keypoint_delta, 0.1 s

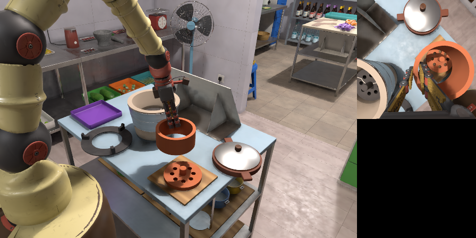R -11 579 929, 21 98 4, 11 2 -99, 15. Base. Camera 1569, 1 52 85, 100 -1 0

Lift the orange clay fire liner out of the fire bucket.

R504536494502501479498499509 B500500500
